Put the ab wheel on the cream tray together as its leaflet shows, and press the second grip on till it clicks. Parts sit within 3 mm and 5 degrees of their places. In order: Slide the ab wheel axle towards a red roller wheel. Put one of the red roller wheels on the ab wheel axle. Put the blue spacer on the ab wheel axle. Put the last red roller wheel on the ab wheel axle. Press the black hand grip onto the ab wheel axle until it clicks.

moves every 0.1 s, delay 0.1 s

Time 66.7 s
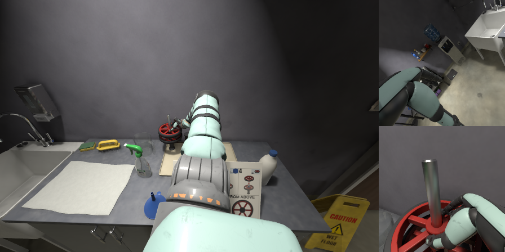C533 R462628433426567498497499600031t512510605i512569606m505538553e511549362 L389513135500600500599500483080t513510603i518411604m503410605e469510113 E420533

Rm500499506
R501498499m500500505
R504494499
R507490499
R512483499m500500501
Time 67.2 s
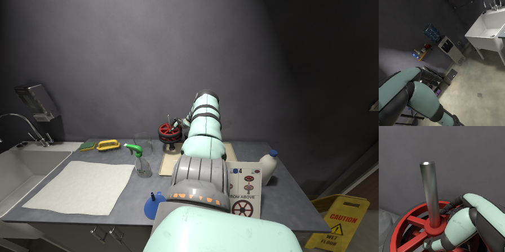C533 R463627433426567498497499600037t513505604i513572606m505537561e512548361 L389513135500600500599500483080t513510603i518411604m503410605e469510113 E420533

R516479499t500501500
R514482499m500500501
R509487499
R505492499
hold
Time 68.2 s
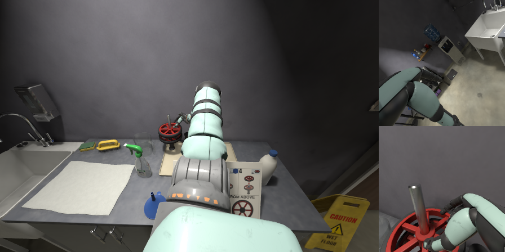C533 R470619433426567498497499600036t513506604i513573606m505537563e512540360 L389513135500600500599500483080t513510603i518411604m503410605e469510113 E420533

Rt500487500i504513500m498523537
Rt500486499i505513499m498544538
Rt500490498m499545524
hold
Rm500518500
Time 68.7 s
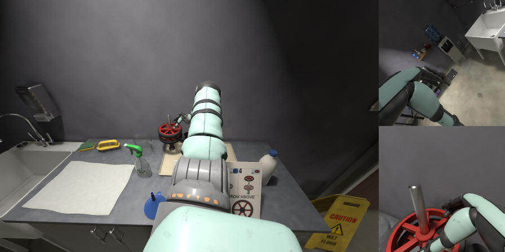C533 R470619433426567498497499600079t513491604i518587605m503578605e512540360 L389513135500600500599500483080t513510603i518411604m503410605e469510113 E420533

Rm500509500
hold
hold
R506497499t500506501i500498500m500497500
R513496500t500512501i500492500m500491500
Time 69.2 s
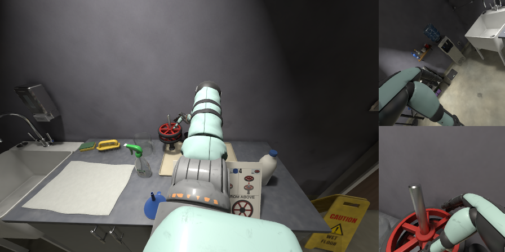C533 R470619433426567498497499600081t513490603i518587605m503590605e512540360 L389513135500600500599500483080t513510603i518411604m503410605e469510113 E420533

R525497501500503502500t500515501i500489500m500488500
R536500501500507504500t500512500i500492499m500488500
R542508501501509505500t500504500i500493499m500490500
R543519502502511506500t500503500m500495500
R539530502502513507500t500504500i500498500m500499500
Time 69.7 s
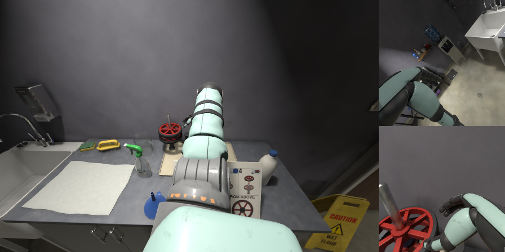C533 R487621435422562506507499600056t513505605i518574605m503574605e514541360 L389513135500600500599500483080t513510603i518411604m503410605e469510113 E420533

R533538502501514508500t500511500i500496501m500499500
R524544503501514508500t500503500i500497500
R516547503501513507500t500498500i500499500m500498500
R509545501501512506500i500501500
R504540500501510504500i500502500
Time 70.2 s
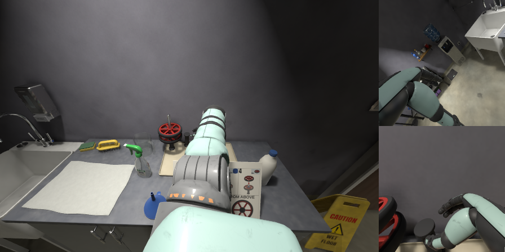C533 R501644437418550527531500595049t513509605i518570605m503573605e520563361 L389512135500600500599500483080t513510603i518411604m503410605e469510113 E420533

R500528499501507503500
R498516499
R498507499
R499501499500501500500
hold
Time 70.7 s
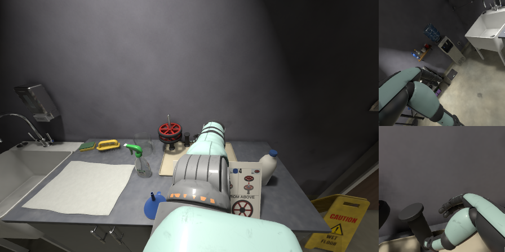C533 R502655437418547534538500592052t513507605i518571605m503572605e521578358 L389513135500600500599500483080t513510603i518411604m503410605e469510113 E420533

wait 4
R499498500
hold
hold
R496499501
R491500503
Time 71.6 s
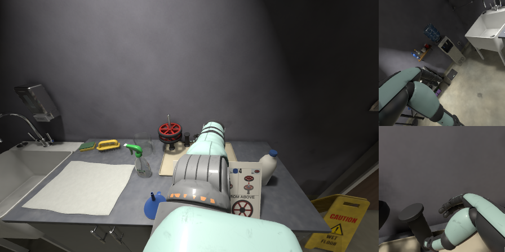C533 R502655437419547534539501592052t513507605i518571605m503572605e521578358 L389513135500600500599500483080t513510603i518411604m503410605e469510113 E420533

R486501504501501500500
R484501505
R484501505
R487501505t500502500i500498500m500497500
R489500504t500505500i500495500m500495500
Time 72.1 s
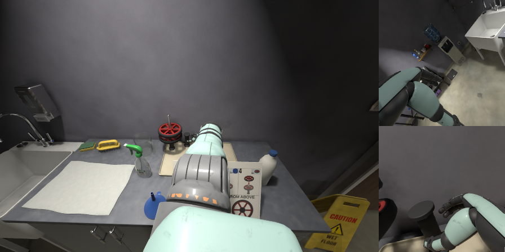C533 R495656440419547535540500592052t513507605i518571605m503572605e518581358 L389513135500600500599500483080t513510603i518411604m503410605e469510113 E420533

R492499503m500495500
R495499501t500505500i500495500m500495500
Rt500504500i500495500m500495500
Rt500504500i500495500m500495500
Rt500504500i500495500m500495500
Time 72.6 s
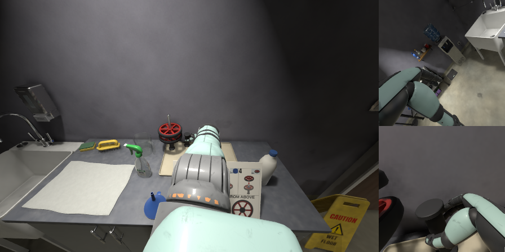C533 R491657442419547535540500592040t513513605i518565605m503565605e516583358 L389513135500600500599500483080t513510603i518411604m503410605e469510113 E420533

Rt500504500i500494500m500495500
Rt500504500i500495500m500495500
Rt500505500i500494500m500495500
Rt500501500i500499500m500499500
Rt500507499i500495499m500498499
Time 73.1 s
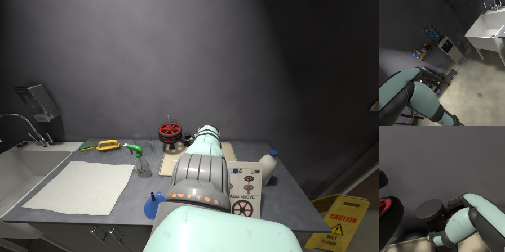C533 R491657442419547535540500592030t513516605i518559606m503559606e516583358 L389513135500600500599500483080t513510603i518411604m503410605e469510113 E420533

Rt501513497i500492497m500497498
Rt501518496i500489497m500495498
R500493499
R501485499500499500500i499488497m500494498
R504474498500496500500t502517496
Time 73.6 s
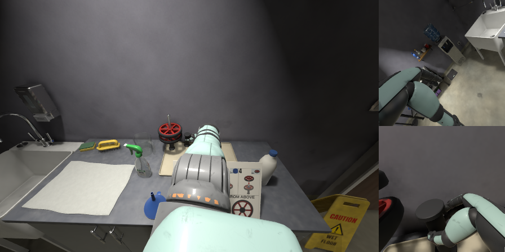C533 R492656442419547535540500592028t513518605i518558605m503558605e516582358 L389513135500600500599500483080t513510603i518411604m503410605e469510113 E420533

R507463497500494500500
R510454495500493500500
R510449495500491500500
R507447495500489500500
R504446495500488500500
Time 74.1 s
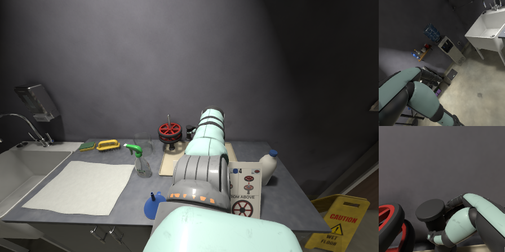C533 R496636440416547527530500595027t513518605i518558605m503558605e519562361 L389512135500600500599500483080t513510603i518411604m503410605e469510113 E420533

R499446495500488500500
R494447495500488500500
R489448495500488500500
R484448496499488500500
R479450496499488500500
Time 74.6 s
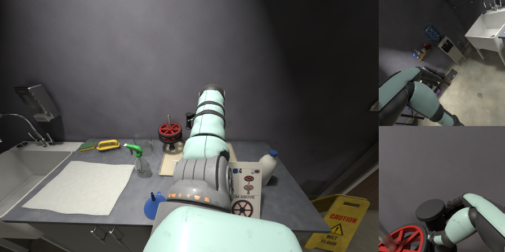C533 R494608437412547508509499600027t513518605i518558605m503558605e515541359 L389512135500600500599500483080t513510603i518411604m503410605e469510113 E420533

R474453495500488501500
R471455495500489501500
R469458496500489500500
R468464496500490500500e495485493
R468471496500492500500
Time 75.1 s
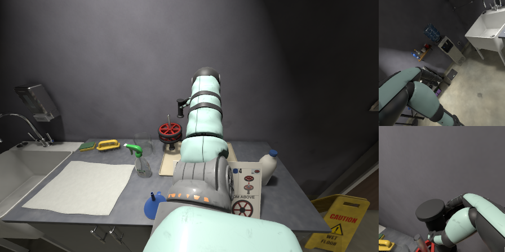C533 R480584434413547489488500599027t513518605i518558605m503558605e509528356 L389513135500600500599500483080t513510603i518411604m503410605e469510113 E420533

R469482497500494500500
R470492499500495501500
R476498500
R485500499501499500500
R493499499
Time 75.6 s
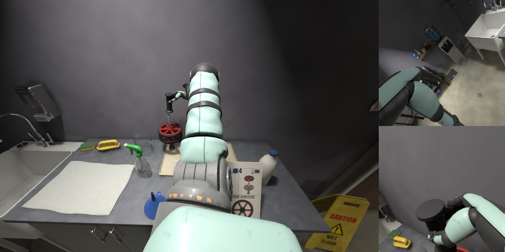C533 R464576433414547479477500597027t513518605i518558605m503558605e507526355 L389513135500600500599500483080t513510603i518411604m503410605e469510113 E420533

R498498499500500500500
hold
hold
hold
R500499499t501518495m501495499
R500499498
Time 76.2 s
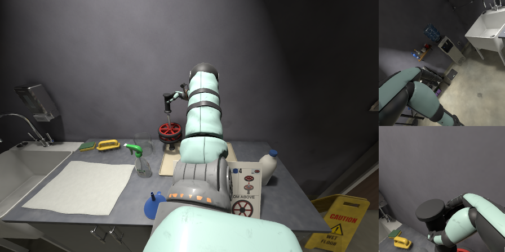C533 R462576433414547479477500597027t513518605i518558605m503558605e507526355 L389512135500600500599500483080t513510603i518411604m503410605e469510113 E420533

hold
hold
R500502499500500498500
R500506500500500497500
R500508500501500496500
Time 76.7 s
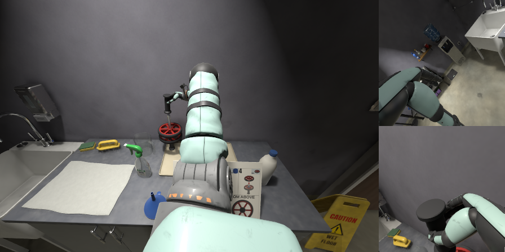C533 R462578433415549480477500597027t513518604i518558605m504558605e507526355 L389513135500600500599500483080t513510603i518411604m503410605e469510113 E420533

R500510500501500496500
R499510500500500497500
R500509499
R500507499
R500506499
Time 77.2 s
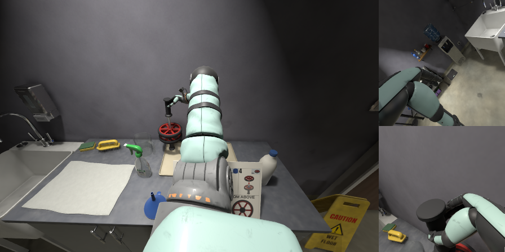C533 R462584433417553480477501597027t513518604i518558605m504558605e507528356 L389512135500600500599500483080t513510603i518411604m503410605e469510113 E420533

hold
hold
R500498498
hold
R500498499
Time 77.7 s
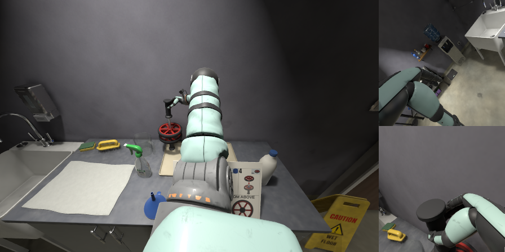C533 R462586433417553480477501597027t513518604i518558605m504558605e508529356 L389512135500600500599500483080t513510603i518411604m503410605e469510113 E420533

R500499499t502520495i499487496m500493498
R500505499t502523493i499485495m500492497
R500512499i499484495
R500523500
R500531500m500492498
R501535499
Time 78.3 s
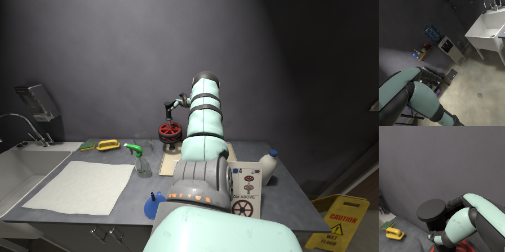C533 R462592434418553480477501597027t512518604i517557605m504558605e509534358 L389513135500600500599500483080t513510603i518411604m503410605e469510113 E420533

R501534499
R500526499
R500517499
R500513499
R500513498
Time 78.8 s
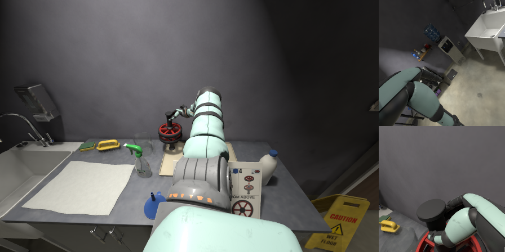C533 R462608433417552479477501597027t513518604i517557605m503558605e513546361 L389512135500600500599500483080t513510603i518411604m503410605e469510113 E420533

R500516499
R500516501
R500514502
hold
hold
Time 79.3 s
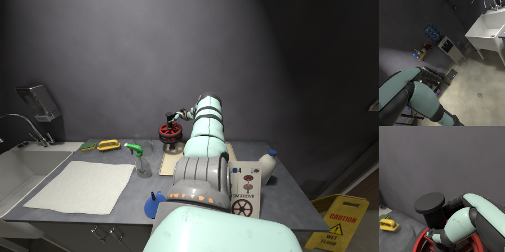C533 R462612435417552480477500597026t518519604i518557605m504558605e514551363 L389513135500600500599500483080t513510603i518411604m503410605e469510114 E420533

hold
R501504501
R501502501
R500500501
R500498501t498517496i500489497m500494498
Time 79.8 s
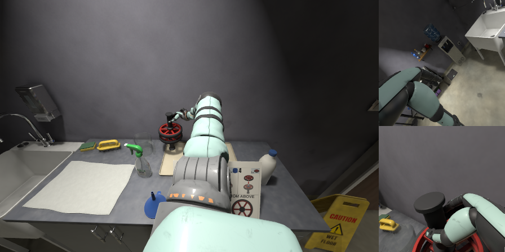C533 R462612434417553480477500597026t517519604i517557605m503558605e514550362 L389513135500600500599500483080t513510603i518411604m503410605e469510114 E420533

Rt500506499i500496499m500498499
Rt501500500i500501500m500501500
Rt501499500i500502500
Rt500499500i500502500m500502500
Rt500498500i500502500m500503500
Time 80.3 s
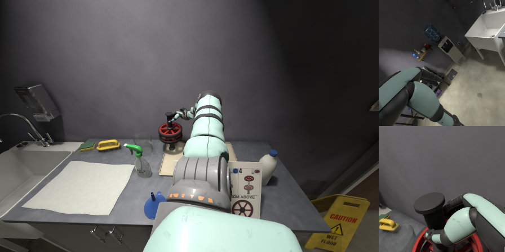C533 R462612434418553480477501597030t518517605i518559605m503559605e514549361 L389512135500600500599500483080t513510603i518411604m503410605e469510113 E420533

Rt499495500i500506500m500506500
Rt496489500i500511500m500511500
Rt496489500i500512500m500511500
Rt496493500i500508500
hold
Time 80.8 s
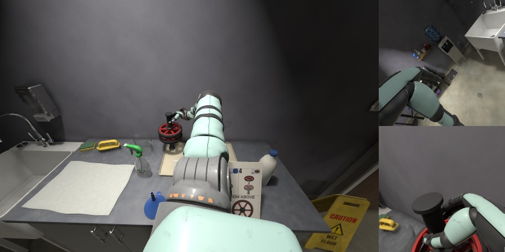C533 R462612433418553480477501597049t515508605i518569605m503569605e514549361 L389512135500600500599500483080t513510603i518411604m503410605e469510113 E420533

hold
R501498499
R506497501t499501500
R513495502
R523493504
R531491506
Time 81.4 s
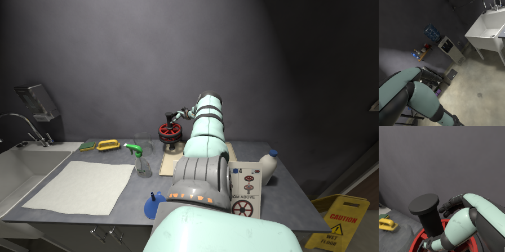C533 R465611434418553480477501597054t513506605i518572605m503573605e515549361 L389512135500600500599500483080t513510603i518411604m503410605e469510113 E420533

R529492506
R523493503
R518491494
R515488485
R516486476
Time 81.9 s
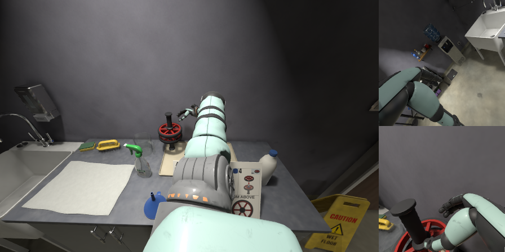C533 R479607436418553480477501597054t513506605i518572605m503573605e517548360 L389512135500600500599500483080t513510603i518411604m503410605e469510113 E420533

R518484471
R514486476
R509490484
R504495492
hold
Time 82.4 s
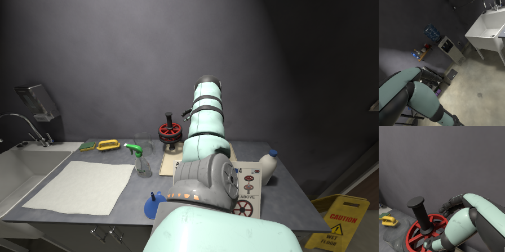C533 R487601425417553480477501597054t513506605i518572605m503573605e511535358 L389513135500600500599500483080t513510603i518411604m503410605e469510113 E420533

R500499500
hold
hold
hold
hold
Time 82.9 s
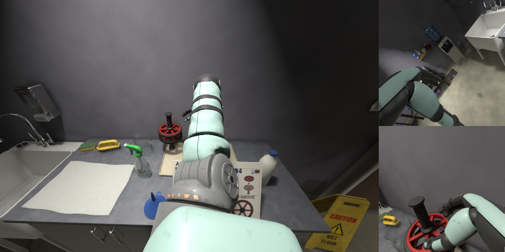C533 R487601424418553480477501597054t513506605i518572605m503573605e510534358 L389512135500600500599500483080t513510603i518411604m503410605e469510113 E420533

hold
R500498499
hold
hold
hold
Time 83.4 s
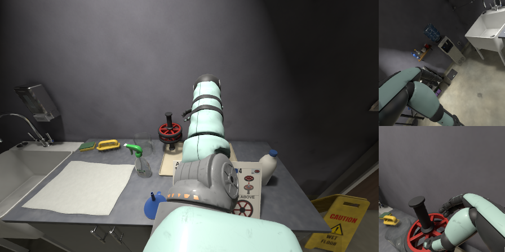C533 R487601424418553480477501597054t513506605i518572605m503573605e511534358 L389512135500600500599500483080t513510603i518411604m503410605e469510113 E420533

hold
hold
hold
hold
hold
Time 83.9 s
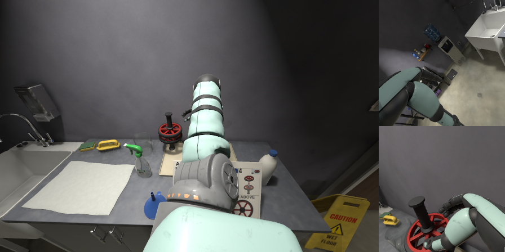C533 R487601424418553480477501597054t513506605i518572605m503573605e511534358 L389512135500600500599500483080t513510603i518411604m503410605e469510113 E420533

done
